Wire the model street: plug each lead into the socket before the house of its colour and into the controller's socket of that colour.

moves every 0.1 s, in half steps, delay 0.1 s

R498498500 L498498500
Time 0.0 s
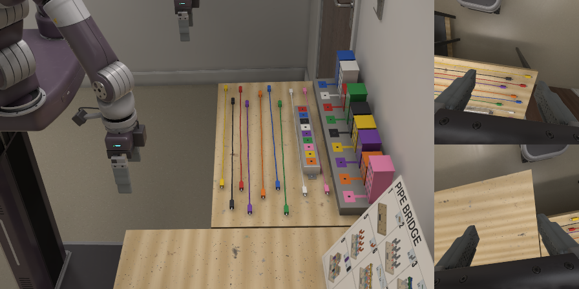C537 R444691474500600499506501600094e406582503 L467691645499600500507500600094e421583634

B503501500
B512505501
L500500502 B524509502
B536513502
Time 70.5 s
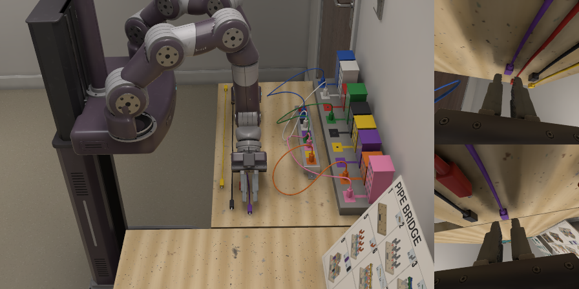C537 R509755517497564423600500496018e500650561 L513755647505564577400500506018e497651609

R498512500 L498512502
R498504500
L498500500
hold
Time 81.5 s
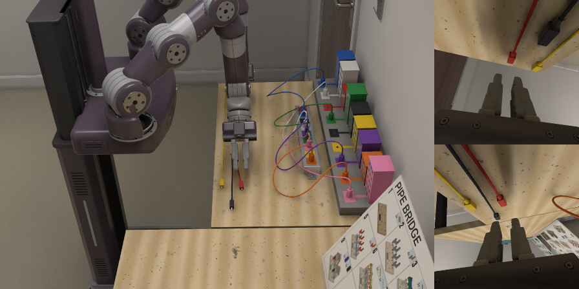C537 R505748543498565424600499497018e492641581 L508748669504565576400502503018e497642627

hold
hold
L498498498
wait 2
R500498498 L498498498
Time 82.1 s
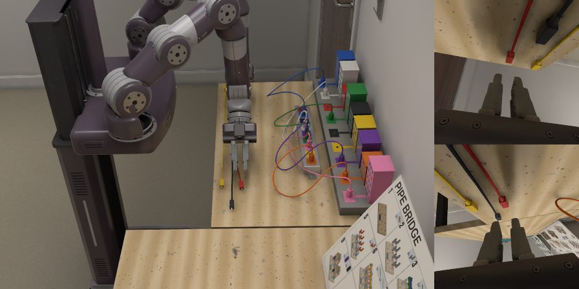C537 R504748543497564424600500496018e493643582 L508748670503564576400500503018e498643627

R500500496
L500498498
hold
R498498500
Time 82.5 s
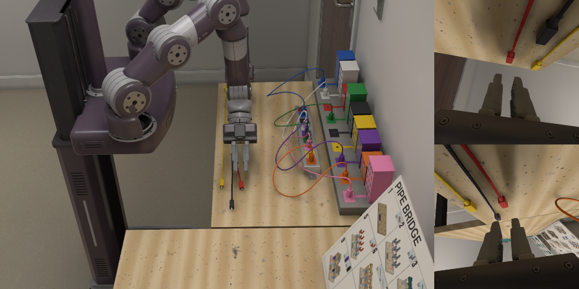C537 R505748542497564424600500496018e494643581 L508748669503564576400500504018e498643627

hold
R498504498498496500500 L496506500
R498516496498490500500 L496518504
R496526494500486500500 L498528506
R496534494502486500500 L500534506
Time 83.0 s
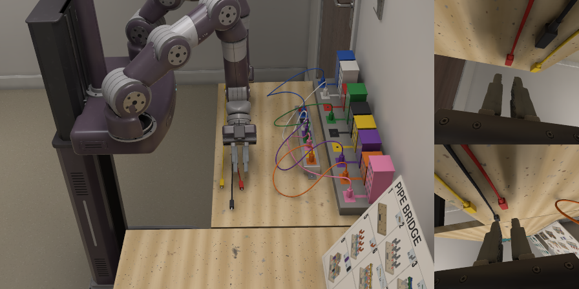C537 R505750542500564423600500500018e494645582 L508750670503564576400500503018e499645627

R498534494500490498500 L498532506
R498526496 L498524504
R498516498 L498516502
R498508498 L498508500
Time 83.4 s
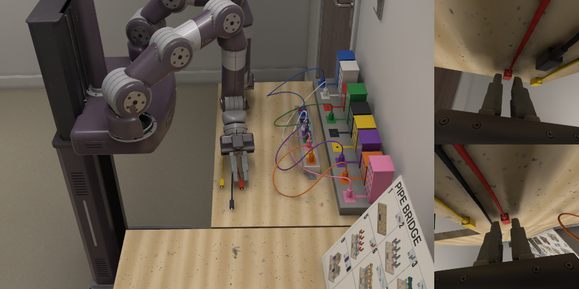C537 R504757541506564423600500507018e496651584 L508757671503564577400500503018e502651627

R498504498
hold
L498498500
R498498500500500500482 L498498500500500500482
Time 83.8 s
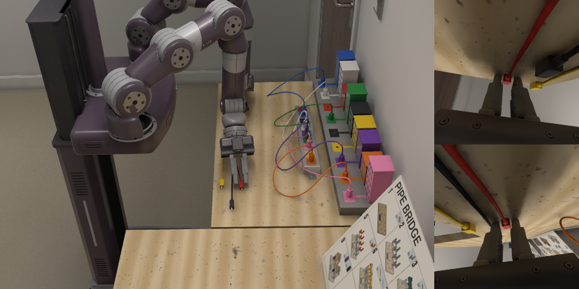C537 R504759541506564423600500507018e497652584 L508759671503564576400500503018e502653627

hold
hold
hold
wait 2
R500492504508502492500 L500494496494496492500
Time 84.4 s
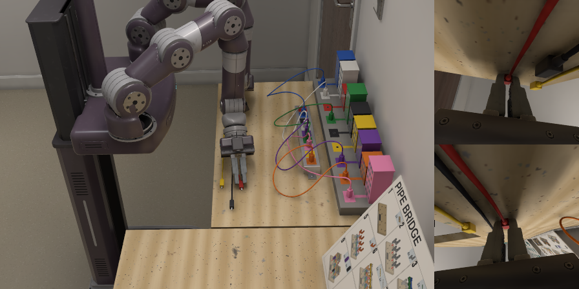C537 R504759541506564423600500507011e497652584 L508759671503564576400500503011e502653627

R501486510519504485500 L500490494485490485500
R503478518527506477500 L501484490477488479500
R507472524533508472500 L503480486473488473500
R514464531538508470500 L507474482469486470500
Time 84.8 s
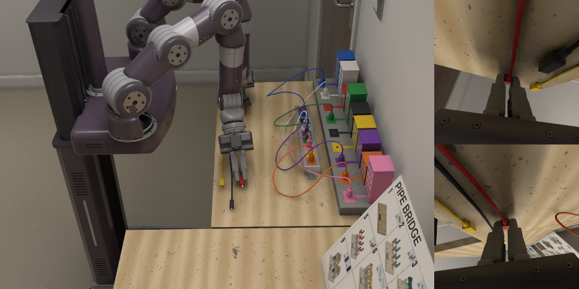C537 R505756543511572431599488504011e494645582 L509757670505571570401510497011e499647630

R520458537540510470500 L513468477468486468500
R528454545544510470500 L520462471466488466500
R535452552546510470500 L524458467464488466500
R547448560545510472500 L532454464464490468500
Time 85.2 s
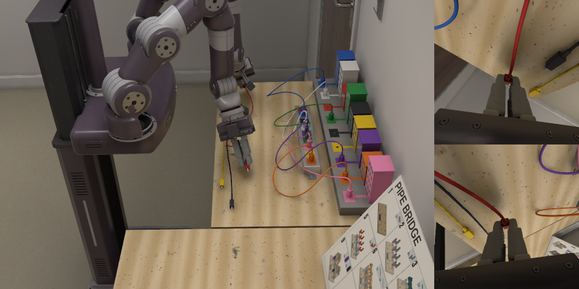C537 R510747551526585454594466490011e485630574 L512750665518584552407531482011e489634636

R558446571547510476500 L538450460463494470500
R570446580547508478500 L546448454463496472500
R580448586547506480500 L553448451463496474500
R585450590547504484500 L557448449465498478500
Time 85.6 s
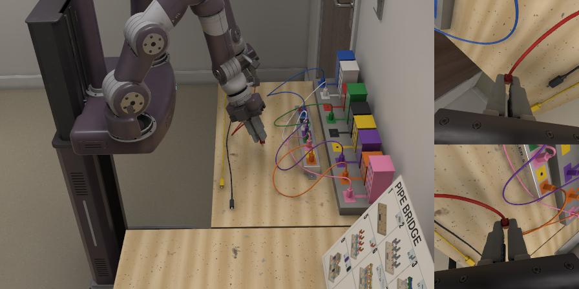C537 R523736566541590482584456470011e476620567 L520740656535589529417544466011e475624640

R587454593543502488500 L557452451465500482500
R589458595541500490500 L558456453467502486500
R591462597538500494500 L558460455467502488500
R591470597536498498500 L558468455466502492500
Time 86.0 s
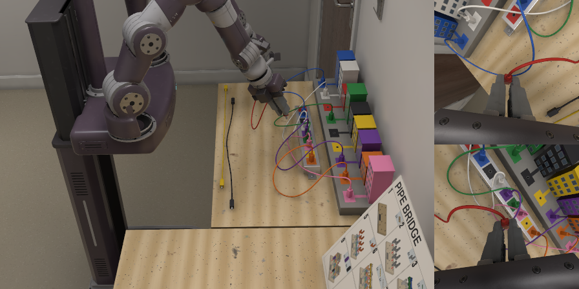C537 R542728586549587509579460454011e477620566 L532730645547588507423544453011e467621642

R593476599536496500500 L558474457466502496500
R593486599534494502500 L558484459466500500500
R591500599534494506500 L556496461464498502500
R585522592532494510500 L552518467460498504500
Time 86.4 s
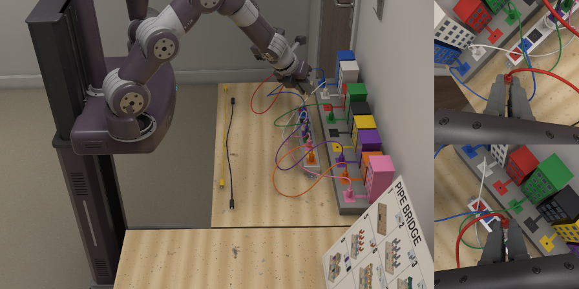C537 R561724607548582532580474447011e487628570 L545725636549586485424533443011e471623644

R576544584529494512500 L546540470458496506500
R555564561525496513500 L531560480462494508500
R530574536519496513500 L514572491468492508500
R511564517514498509500 L504560494476494505500
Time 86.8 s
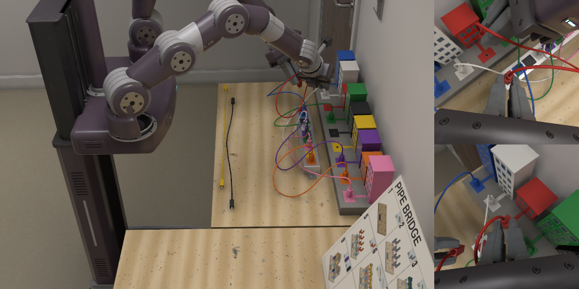C537 R577733623539578550584493446011e501649574 L554733630545581462425510434011e482634647

R502544504508500504500 L498540498486496501500
R498522498 L496520500
L496508500498498500500
hold
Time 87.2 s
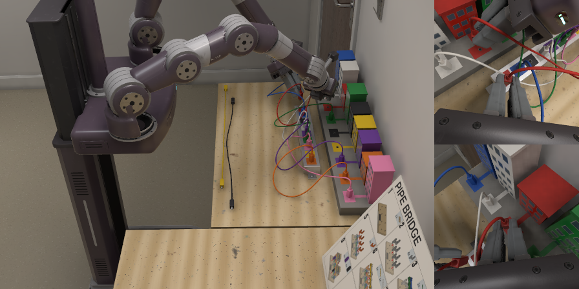C537 R579744626534576555585501447011e505659575 L555743629544577453427500431011e487643650

hold
L498500498
R500500498 L498502500
R500504498 L496510500500500502500
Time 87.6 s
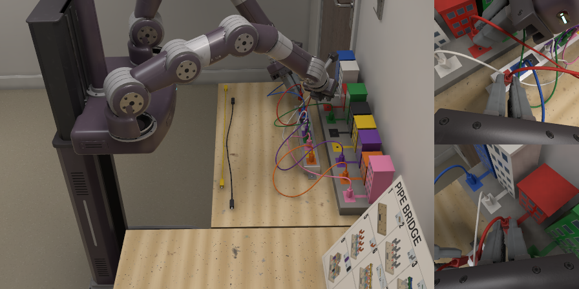C537 R579744626534576555585500447011e505660575 L555743629544576453428499431011e487644651

R500504498 L496516500
R500506496 L498520500
R498506496 L498518498
R498508498 L500510494
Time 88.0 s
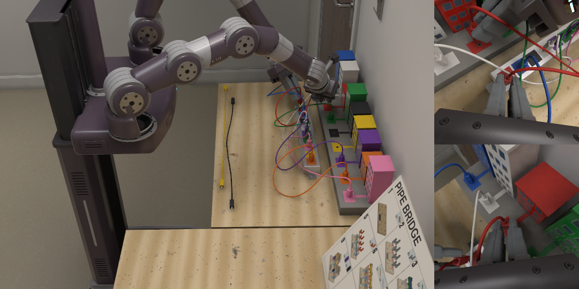C537 R580745625534576555585500447011e505661575 L555747630543577453428498431011e489646651

R498508498 L503502490
R498506498 L505498490
R498504498 L507498488
R498504498 L505498490
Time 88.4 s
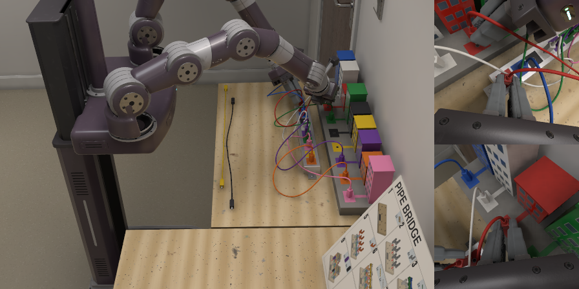C537 R580747625534576555585500447011e506663575 L556748628543577453428499431011e490648650

R498504498 L502498492
R498506498 L502500494
R498510498 L500504498
R498514498 L498510498498500498500
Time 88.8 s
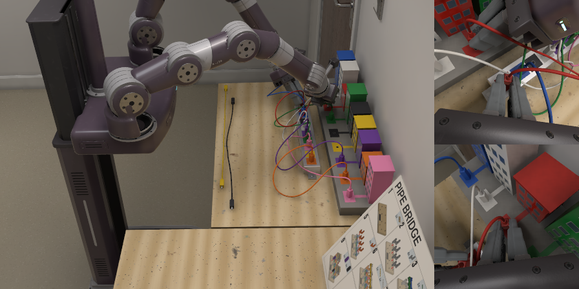C537 R580749625534576555585500447011e506664575 L557749627543577453428499431011e491648649

R498518498 L498518498
R500526500 L500526498
R500532500500500500500 L500532496
R500532500 L500530496
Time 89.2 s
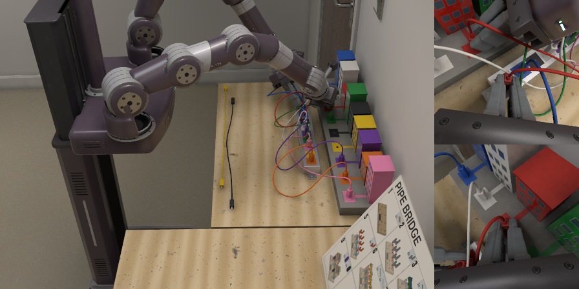C537 R580751625535575556585500447011e507667575 L557751627545575452428499431011e491651650

R500526500
R498510500 L498512498
R498498500 L498500498
R498496498 L498498498
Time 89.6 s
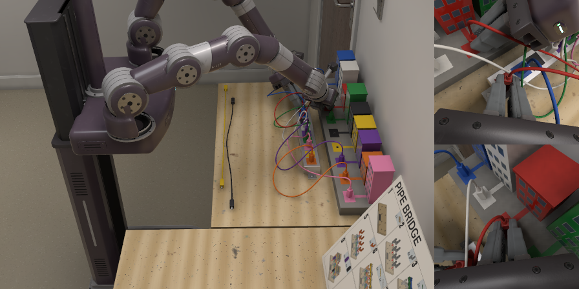C537 R580752625535575556585500447011e507667575 L557751627545575452428499431011e491652650

hold
R498502498 L498504498
R498506500 L498508498
hold
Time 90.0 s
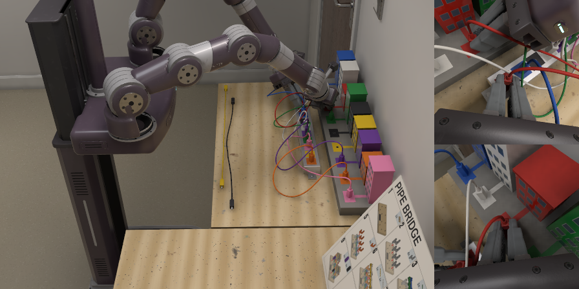C537 R580752625535576556585500447011e507667575 L557751627544576452428499431011e491651650

L498510498
R498508498
hold
R498506498 L498508498
R498504500 L498506498
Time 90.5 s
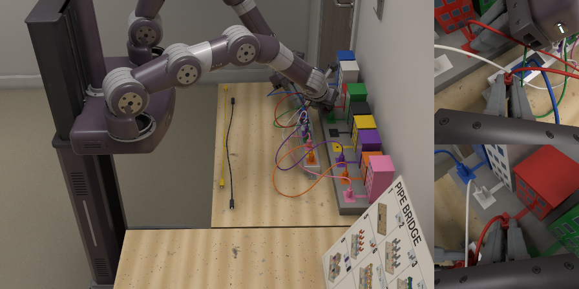C537 R580752625535575556585500447011e507667575 L557751627545575452428499431011e491651650

R498500500498500502510 L498502498502500502510
R498500500498500500507 L498502498502500502507
hold
R496496498500500500500
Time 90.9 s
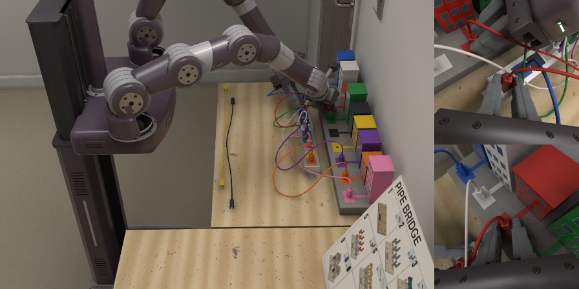C537 R580752625535576555585500447019e507667575 L557752627544576452428498431018e491651650

L496494500
R494488492 L494488504
R491478488 L490478507
R487460481 L483460513
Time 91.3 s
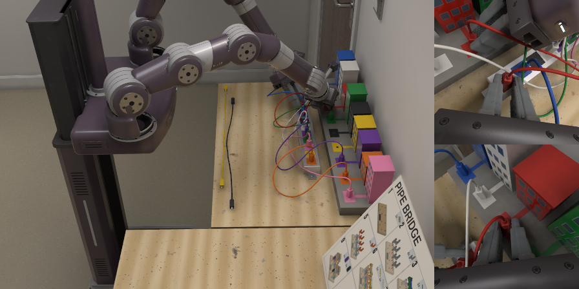C537 R579751625535576555585500447018e506665575 L557751627544576452428499431018e491650650

R483446475 L479446517502500500500
R478444469492502494500 L477446521512498499500
R470452460483504489500 L475454523524496495500
R455458444475504487500 L467460526532496496500
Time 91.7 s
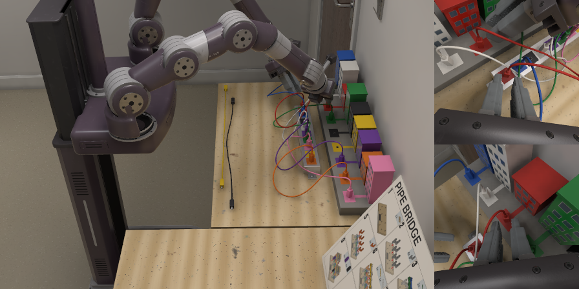C537 R576741620537576553584497446018e503653572 L553741631545578456428502430018e485641651

R438462427471504486500 L459466526536496498500
R422470416467502488500 L453476524538498500500
R413480407462502492500 L447484521538500502500
R407490405460502496500 L445494519538502506500
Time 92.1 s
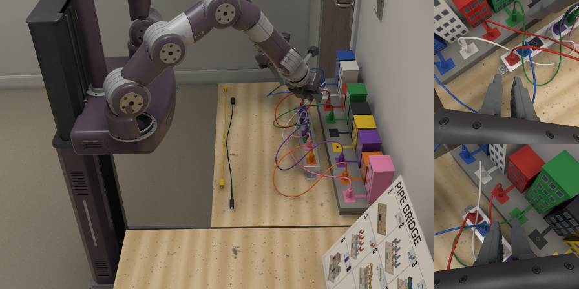C537 R564733605546582535582478447018e492635569 L545734637548585478430521431018e474630646

R405496403460502500500 L445500517536504510500
R405504401460500502500 L443506515535506512500
R405510399460498506500 L441512513535506514500
R403512399458498508500 L439514511535510518500
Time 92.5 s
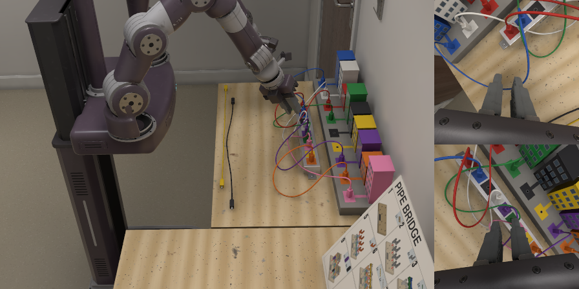C537 R545731585547587511581462455018e479623566 L533733641543590500427534441018e471623642

R405514397455498512500 L439516511535512520500
R407518395455498516500 L437520513537514522500
R407520395453498520500 L437522513539516526500
R413522397451496522500 L439524513541516528500
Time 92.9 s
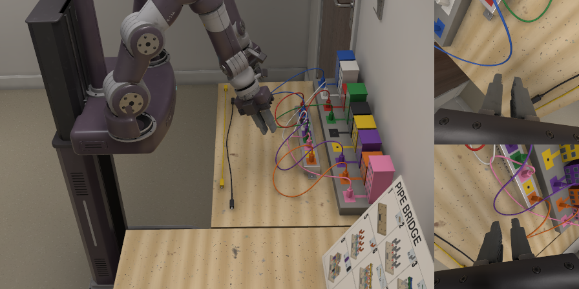C537 R525733564540590484585457470018e474617564 L520737644531593521418537458018e477619636

R421524402451496526500 L441524511541518530500
R431528408452496530500 L447524511541520530500
R440528415454496532500 L455524512541520530500
R450530423456498534500 L463522512541518530500
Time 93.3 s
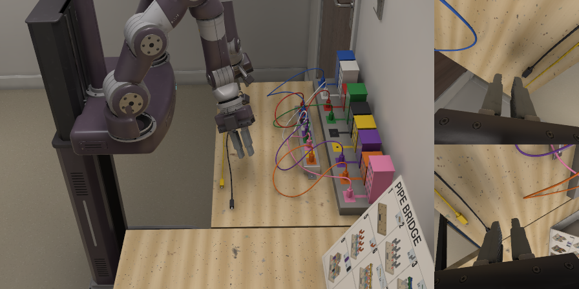C537 R508738543525586454593466487018e479621565 L508742647516587546406528481018e484624625

R457532432458498534500 L469520512541516530500
R471532444464498532500 L480518509537514528500
R480528457471498529500 L486516507531510524500
R487522471479498523500 L490512507521506515500
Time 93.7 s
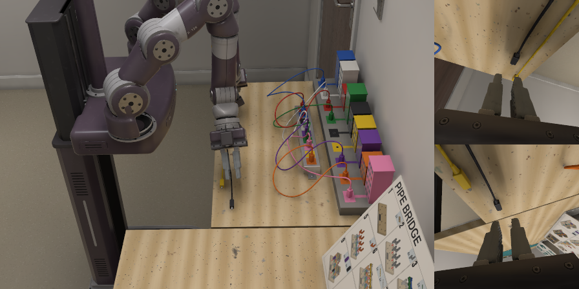C537 R499745528506572431599488495018e491634568 L502747649506572569400509499018e492636613

R491514484485500515500 L494506506514504509500
R494506494 L496502502506502504500
R498500498 L498500500
R498498500 L498498500500500500500
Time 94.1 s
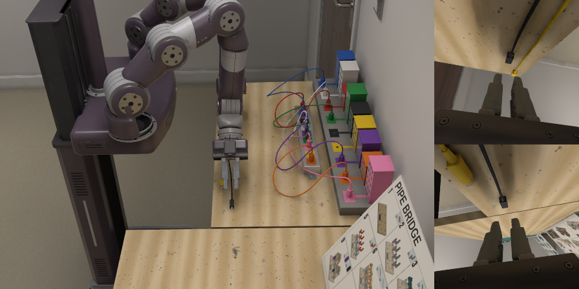C537 R497748524497564424600500496018e497642569 L501748650502564577400500503018e494643608

hold
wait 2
L500500502
hold
hold
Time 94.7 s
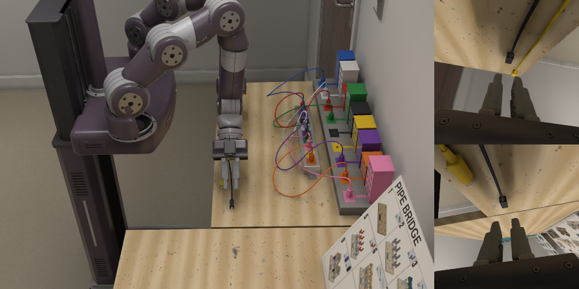C537 R497748524497564424600500496018e497642569 L501748650502564577400500503018e494643608

hold
R500512496 L498512504
R500524492 L498524508
R500532492 L499532510
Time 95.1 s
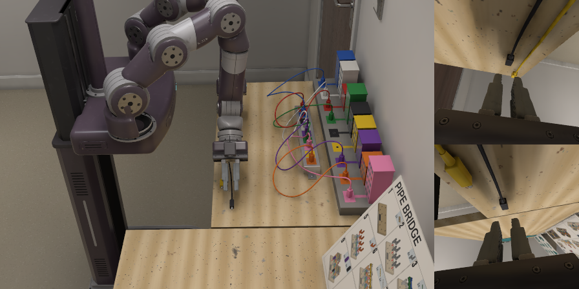C537 R497750523497564424600500496018e498643569 L501750651502564577400500503018e495644608

R498534494 L500534508
R498530496500498500500 L498530506500502500500
R498522498 L496522504
R498512498 L498512502
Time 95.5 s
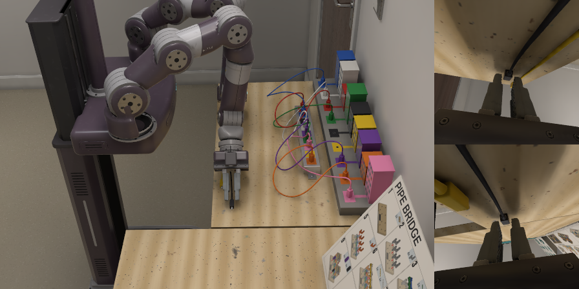C537 R497757522498564423600500497018e501650569 L501757653502564577400500504018e499651608

R498504500
hold
hold
R498498500500500500482 L498500500500500500482
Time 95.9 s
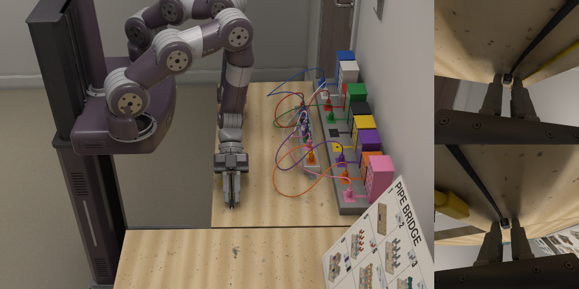C537 R498759522498564423600500497018e502652569 L501759653503564577400500504018e499653608

hold
hold
hold
hold
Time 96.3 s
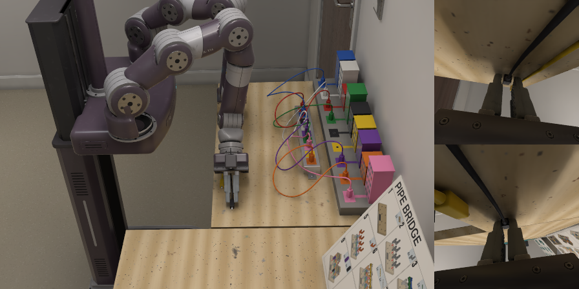C537 R498759522498564424600500497011e502652569 L501759653503564577400500504018e499653608

hold
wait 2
R500494504502500498500 L500492498495498488500
R502488508504500494500 L502486494491494478500
R503480512507500490500 L503482490488492469500
